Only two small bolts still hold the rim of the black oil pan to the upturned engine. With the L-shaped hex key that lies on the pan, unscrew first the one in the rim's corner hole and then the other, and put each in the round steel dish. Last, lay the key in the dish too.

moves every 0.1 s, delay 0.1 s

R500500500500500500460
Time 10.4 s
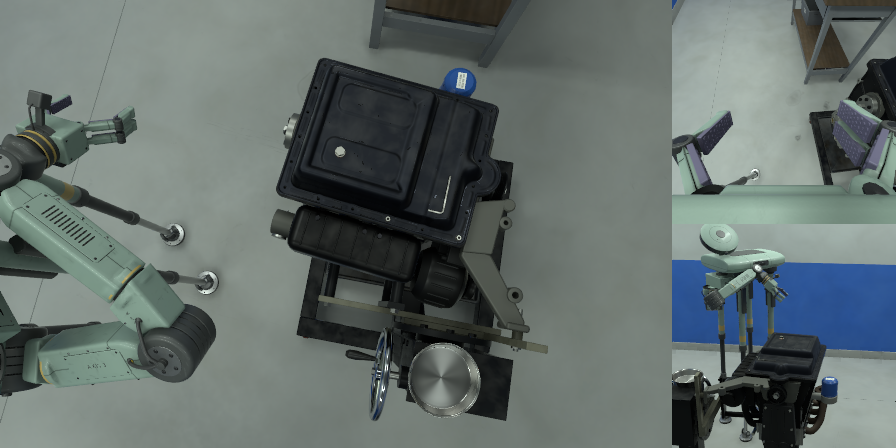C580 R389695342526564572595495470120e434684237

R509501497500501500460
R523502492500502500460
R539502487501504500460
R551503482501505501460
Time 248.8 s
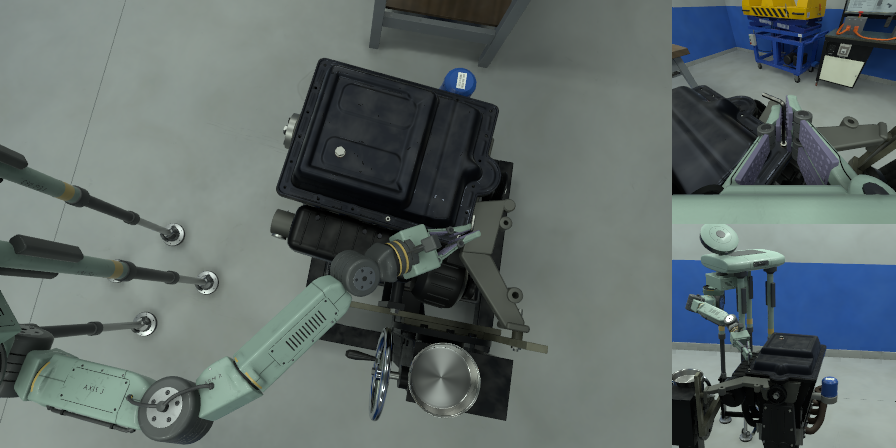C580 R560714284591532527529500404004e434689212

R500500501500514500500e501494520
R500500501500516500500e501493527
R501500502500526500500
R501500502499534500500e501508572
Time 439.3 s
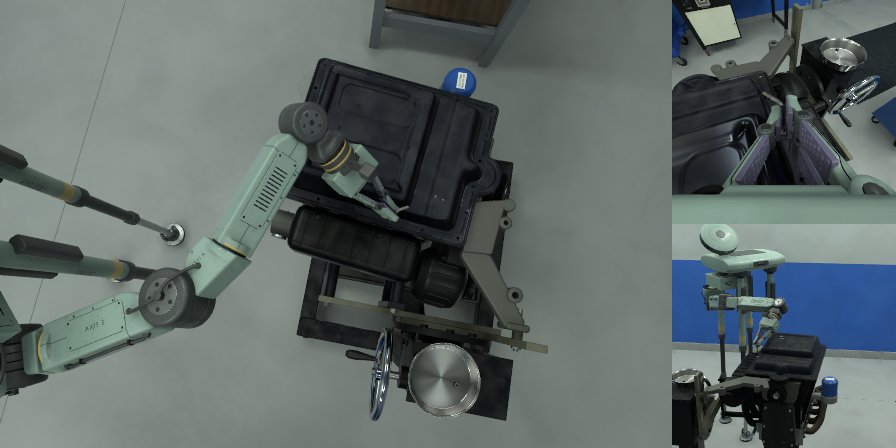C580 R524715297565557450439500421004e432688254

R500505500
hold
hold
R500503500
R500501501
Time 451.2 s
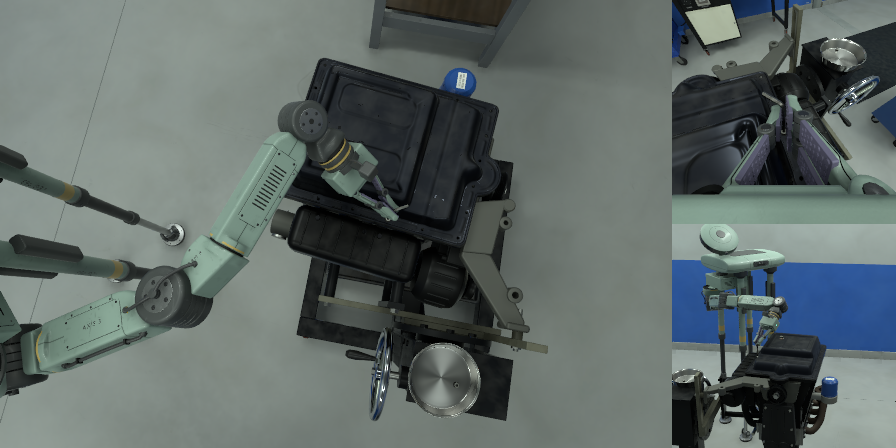C580 R523714297564558450439500421004e431687255

R500504500
R500503500
R500502500
R500502500500500500500
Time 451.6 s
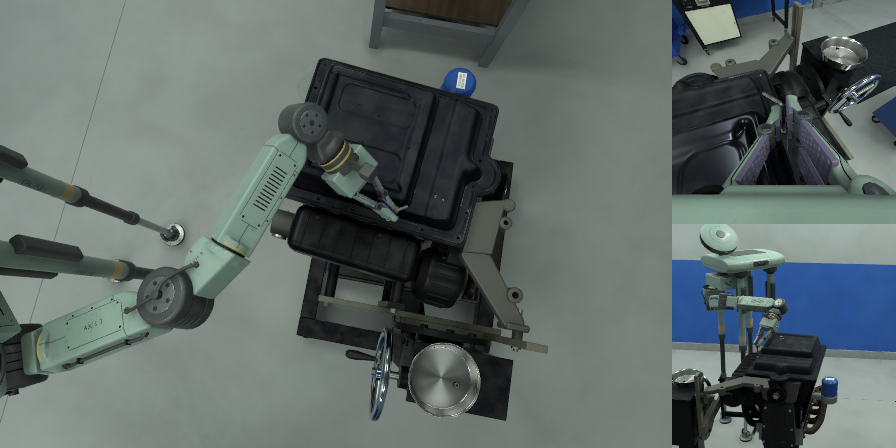C580 R523716297565558450439500421004e431687254

hold
hold
R500501500500496500500
R500501499500490500500
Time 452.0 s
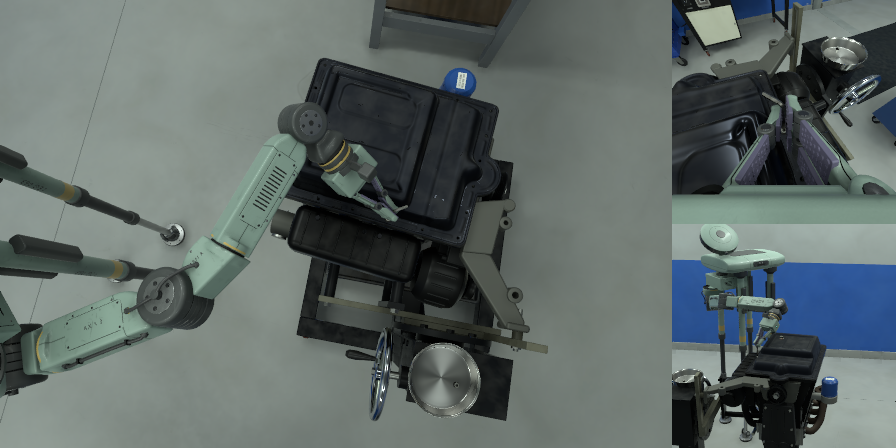C580 R523716297566557451440500420004e432687253

R500500498500483501500
R500500498501478501500
R500500498500474500500
R500500498500471500500
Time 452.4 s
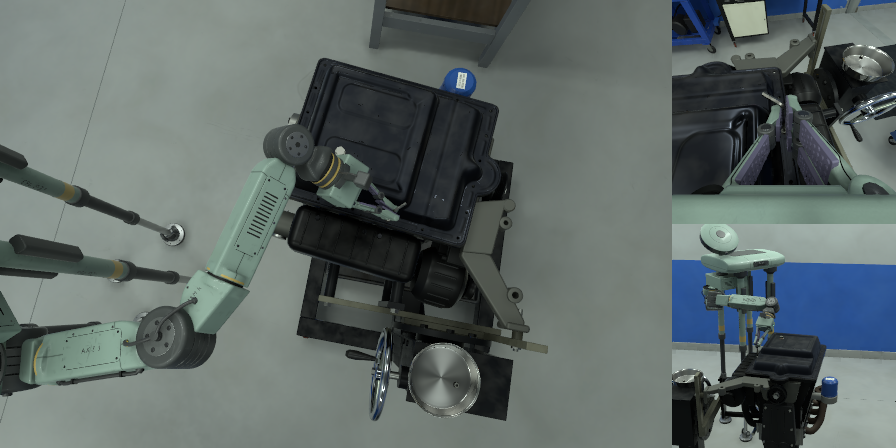C580 R523716296577557473467500406004e434683233

R500500497500469500500
R500500497500469500500
R500500498500469500500
R501500498499469501500
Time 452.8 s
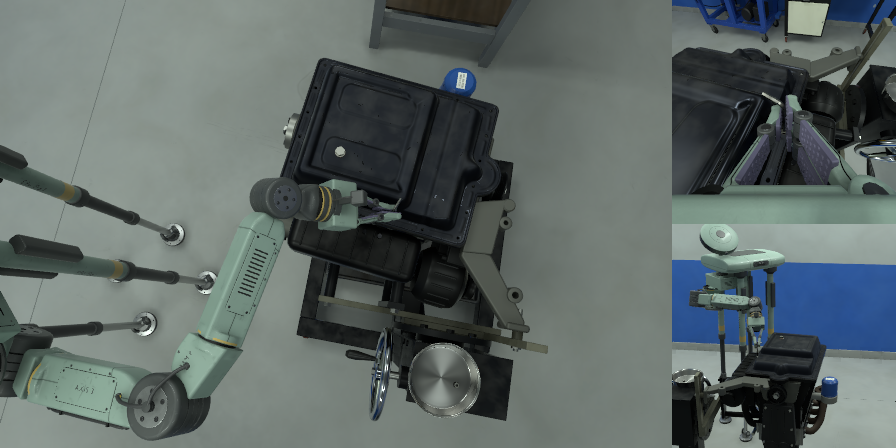C580 R523716295581557510512501401004e432683209

R501500498499469500500
R501501498500470500500
R501501498500470500500
R501500498500469500500
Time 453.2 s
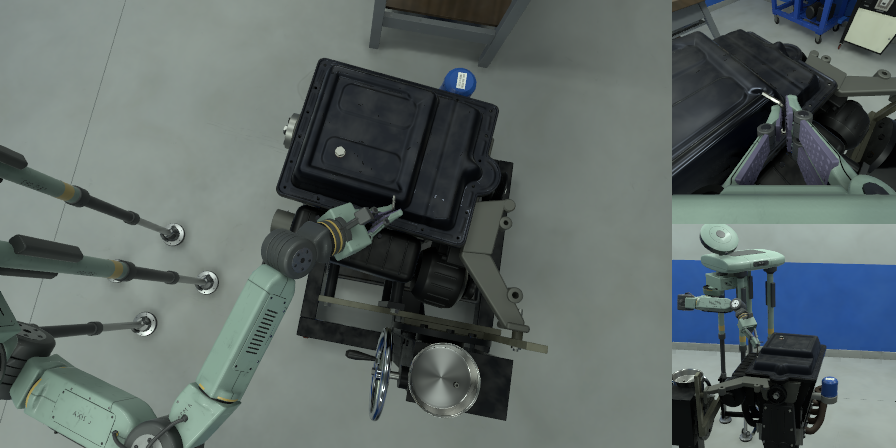C580 R523716294568558545555501416004e429690194

R502500498500470500500
R503500498500470500500
R503500499500470499500
R503500499500469498500
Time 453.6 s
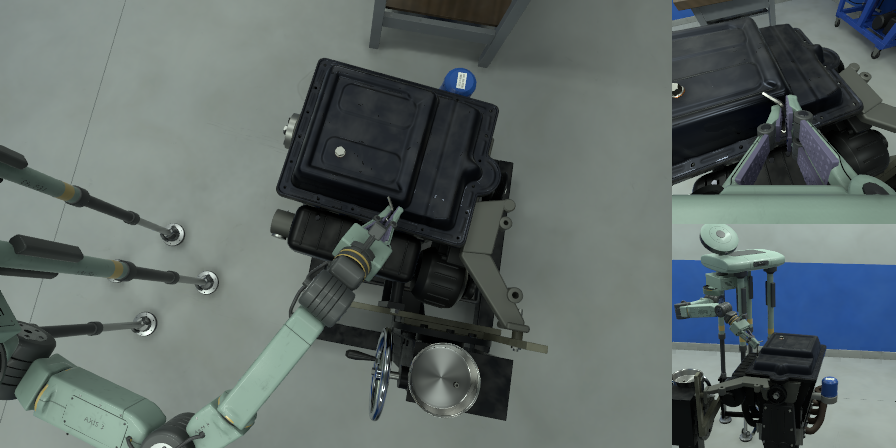C580 R524716293541558570586502448004e432703195

R503500499500471498500
R503500500500474498500
R502500500500480499500
R501499500500485499500
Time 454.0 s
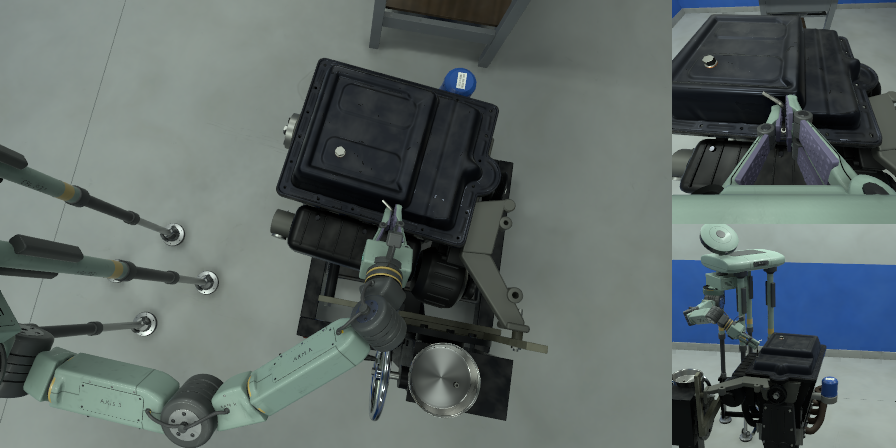C580 R525716293512557581599502484004e437705211

R501496501500492499500
R500492501500499499500
R500490500500508499500
R499495499499517499500
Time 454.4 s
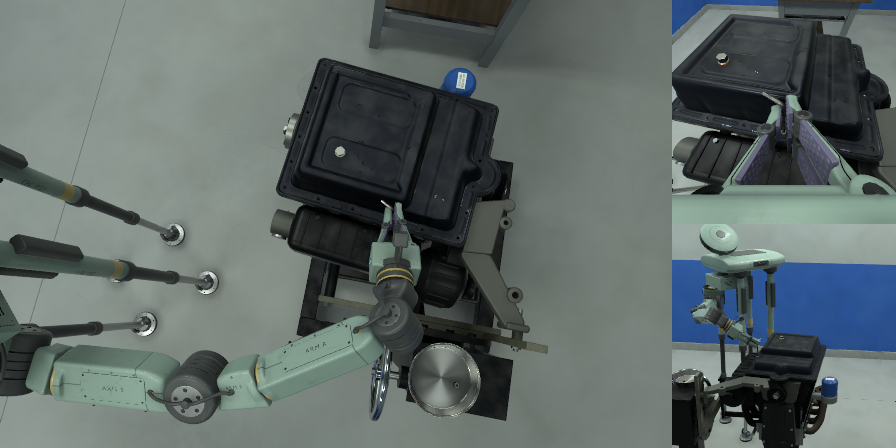C580 R525713293511557581599500486004e437703214

R499499500500525500500
R497499501500530500500
R496499501500532500500
R496500502500532500500
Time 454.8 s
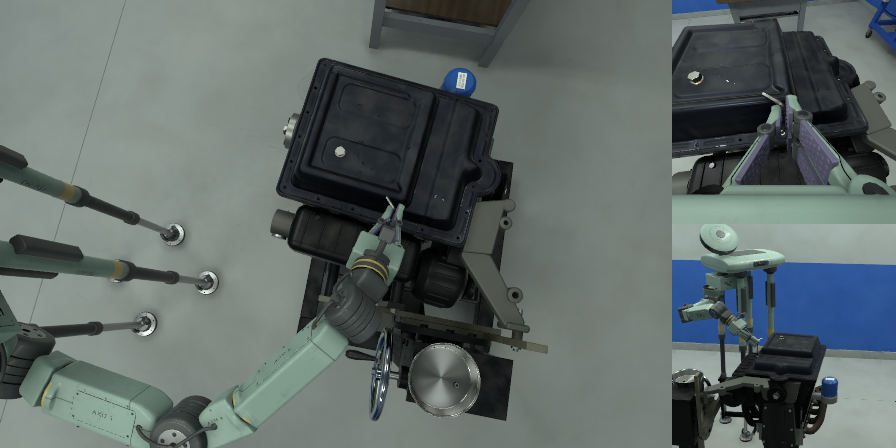C580 R525713293543558569585500447004e431700195

R497501503500531500500
R497501502500531501500e492459505
R497500502500531501500e500480514
R499500502500535501500e509497527
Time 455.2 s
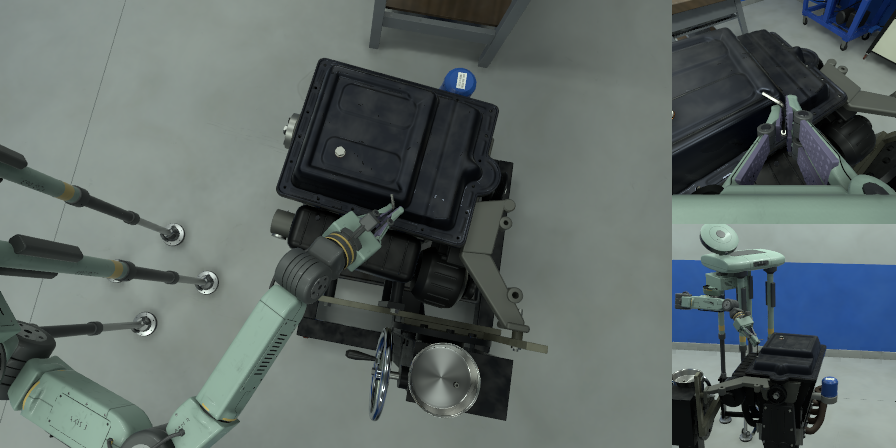C580 R523713294569558543554500416004e428685195

R501501503500544500500
R501500505500553500500
R500497505500555499500
R499498504500552499500
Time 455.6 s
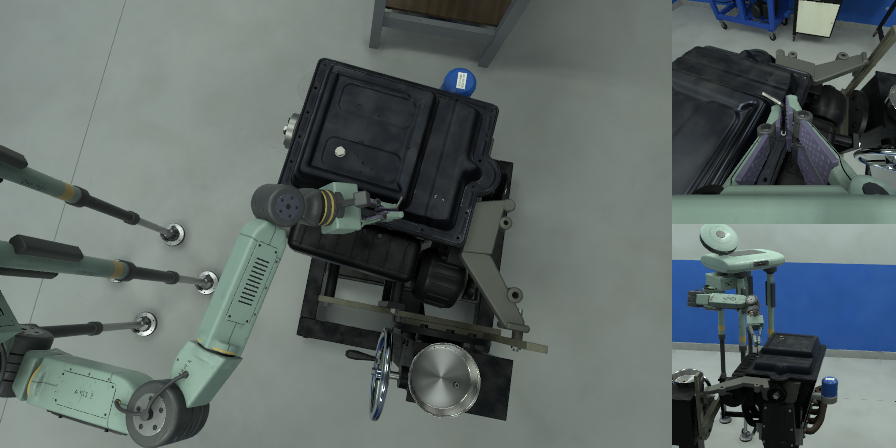C580 R524713296581558490487500401004e433681222

R500499502499543500500
R499501503500533501500
R498502502500521500500
R498502500500511500500
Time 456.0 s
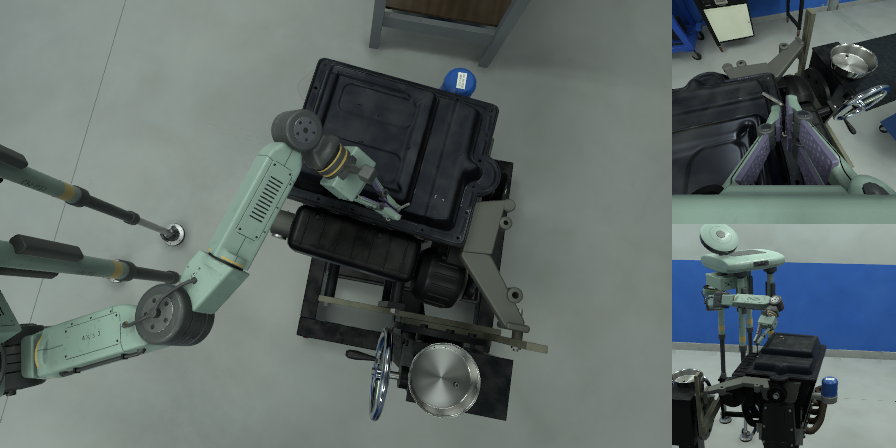C580 R524713297567557453442500419004e432685252

R499502499500505501500
hold
hold
hold
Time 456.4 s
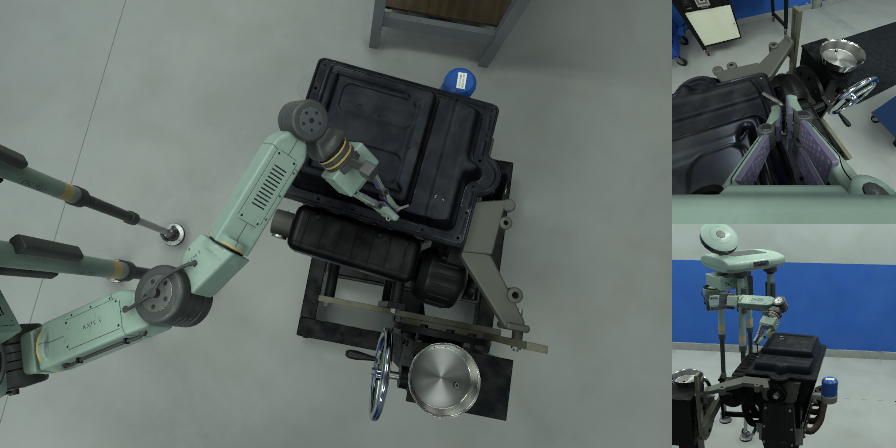C580 R524713297564558450439500421004e431686255

R500500500
hold
R500502500
R500504500499500499500
R500505500
R500505500
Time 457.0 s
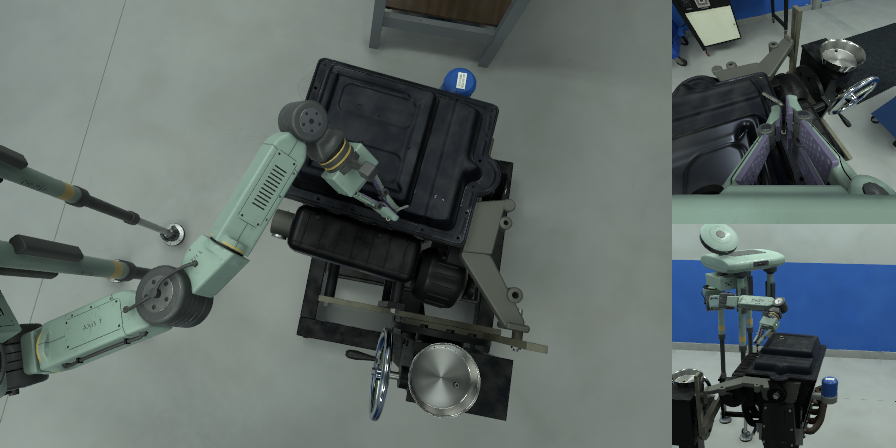C580 R524714297565557449438500421004e431687255

R500504500
R500504500
R500504500
hold
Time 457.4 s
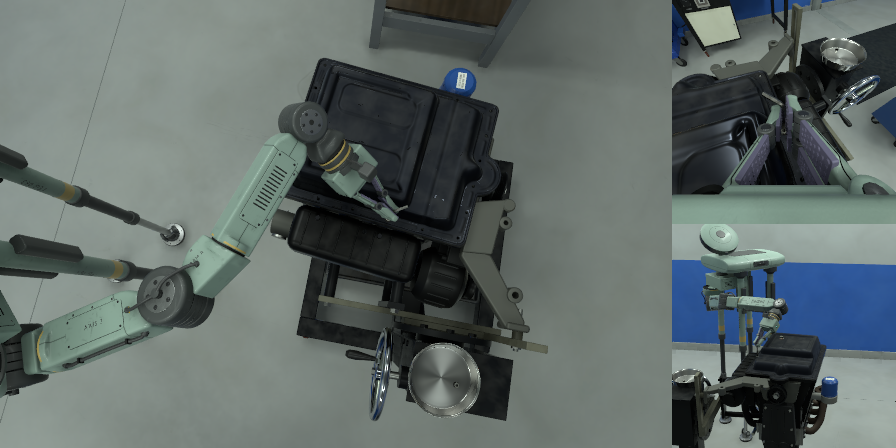C580 R523715297565557449438500421004e431687255

hold
R500501500500495501500
R500501499500490501500
R500500498501484500500
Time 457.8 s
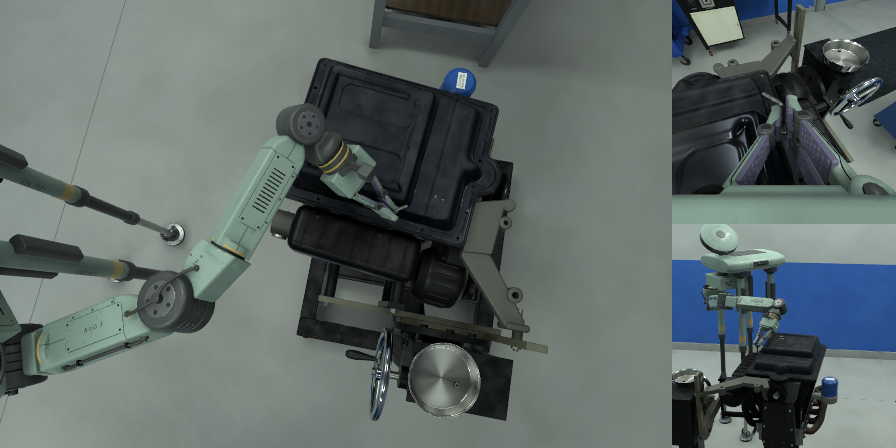C580 R523715297568557454444500417004e432686249

R500500498501478500500
R500500498500474500500
R500500498500471500500
R500500498500469500500
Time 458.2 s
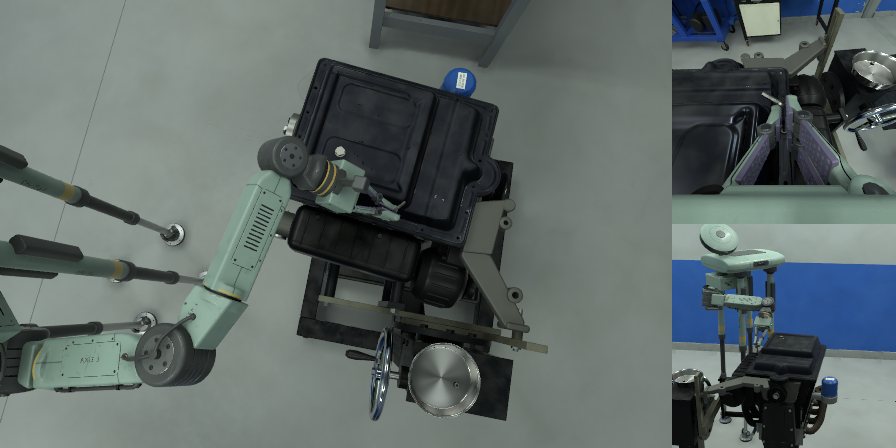C580 R523716296580557482478500402004e434682226

R500500498499469500500
R500500498499469500500
R501500498500469501500
R501500498500469501500
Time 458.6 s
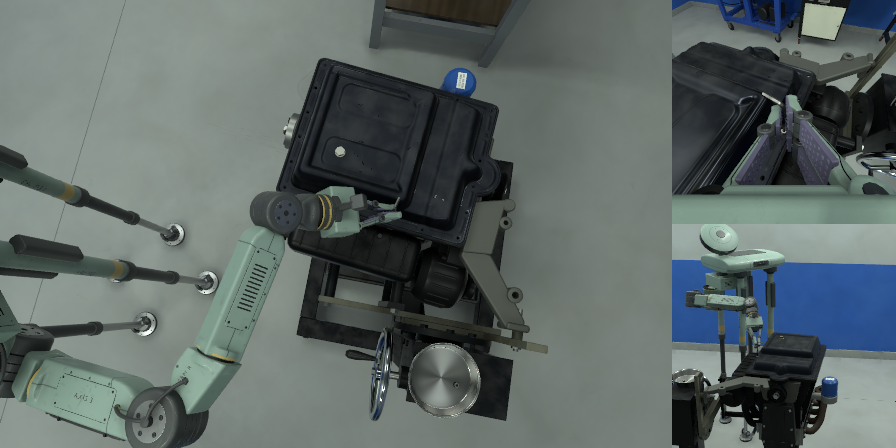C580 R523716295580557519523500403004e431684204

R500500498500469500500
R500500498500470500500
R501500498500470500500
R502500498500470500500
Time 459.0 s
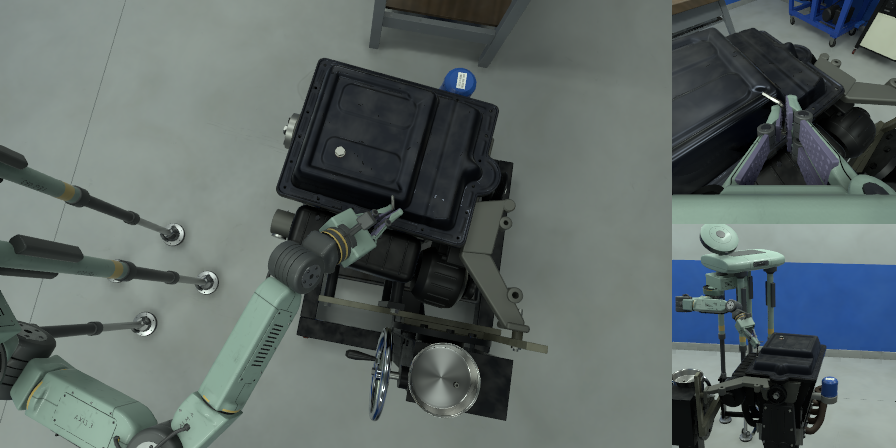C580 R523716294563557552564501423004e429693192

R503500498499470499500
R503500498500469499500
R503500498500470499500
R503500499500472498500
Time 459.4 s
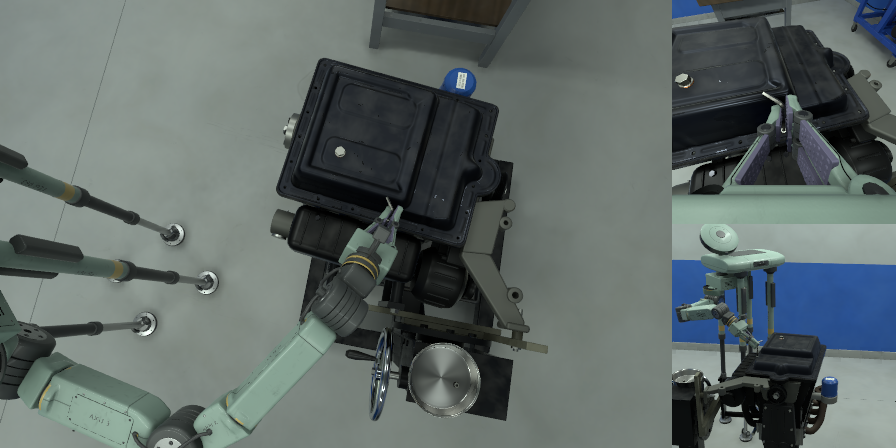C580 R525715293533557575591502458004e433705198

R503500500500474498500
R502500500500479498500
R501499500500485499500
R501495501499492499500
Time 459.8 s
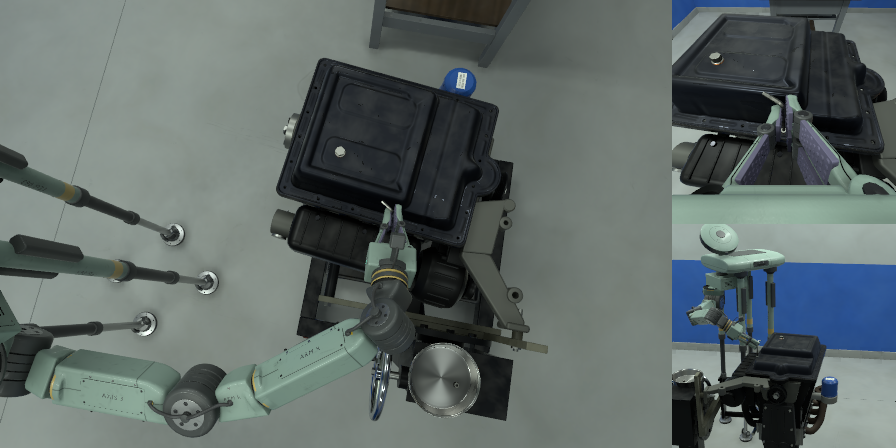C580 R525715293508557582599501489004e437704215

R500492501499499499500
R500492500499509499500
R499496499500517500500
R498498500500525500500
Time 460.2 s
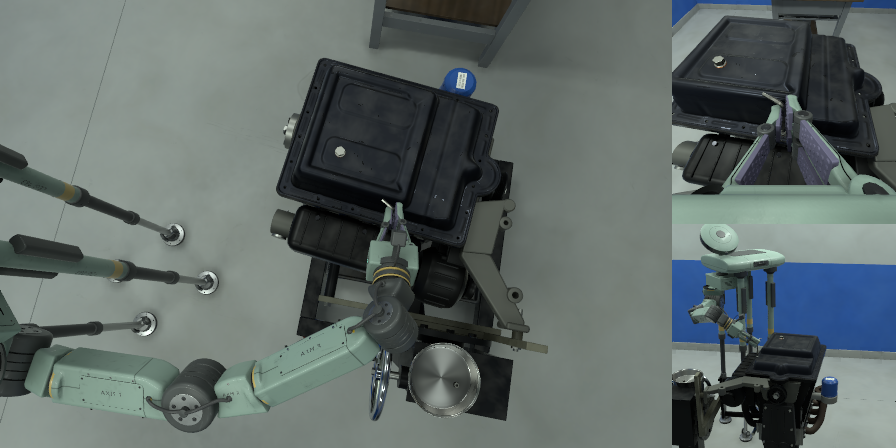C580 R525713293517557580598500479004e436704208

R497499501500530500500
R496499502500532499500
R496500501500532500500
R497501502501531501500
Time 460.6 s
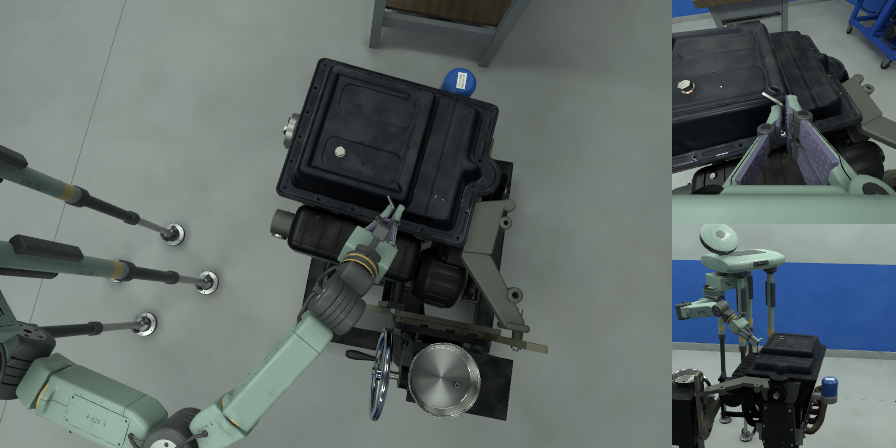C580 R524713294551557564578499437004e430695192

R497501502501530501500e492460505
R498501502500530500500e500480514
R499500503500535500500e510498527
R500500504500545501500
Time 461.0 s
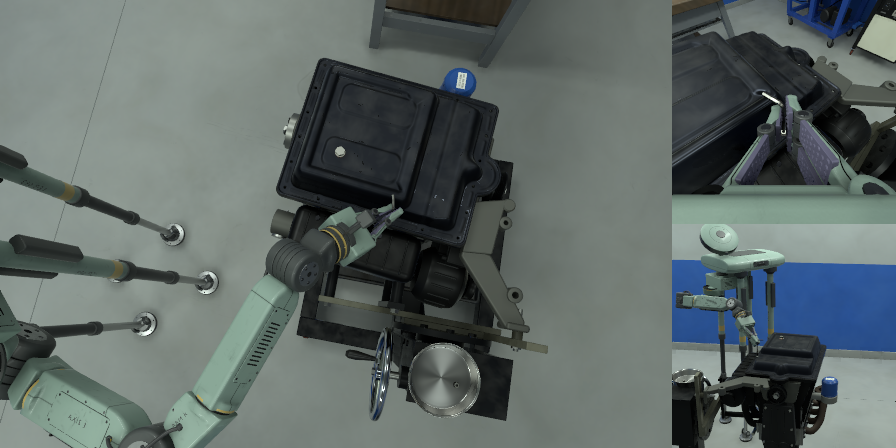C580 R523713295574557534542500409004e429686198

R500499504500552500500
R501497504500554499500
R500498504500552500500
R499500504499543500500
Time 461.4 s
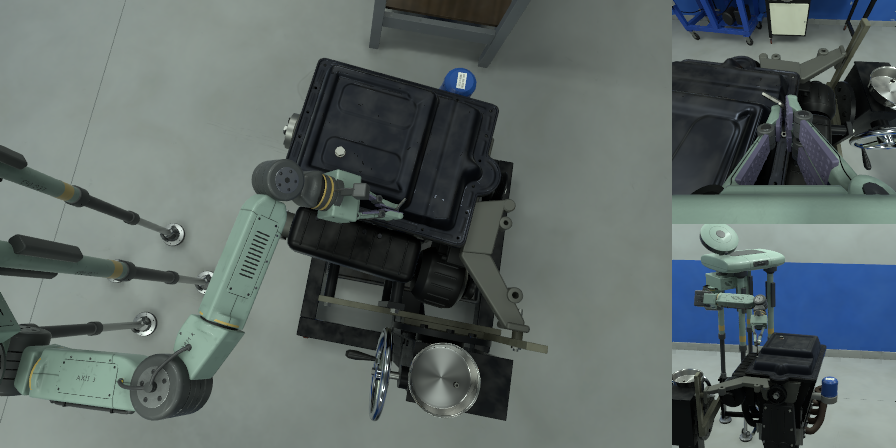C580 R524713296578557475469501405004e434682232

R498501503499533500500
R498501501500521500500
R498502500500510501500
R499502499500504501500
